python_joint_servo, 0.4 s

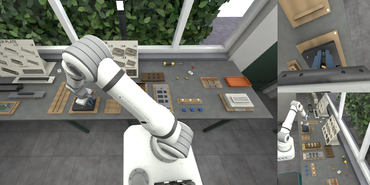R joints -57 45 99 0 36 166, 366 469 49, 0 0 -100, -94 33 0, 10. Torso joints 545. Base. Camera -7 145 742, 54 -4 -84, -7 -100 0
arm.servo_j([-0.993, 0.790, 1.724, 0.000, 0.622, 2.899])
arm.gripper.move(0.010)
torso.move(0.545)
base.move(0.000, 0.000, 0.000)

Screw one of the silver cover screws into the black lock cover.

arm.servo_j([-0.993, 0.790, 1.724, -0.001, 0.621, 2.922])
arm.gripper.move(0.025)
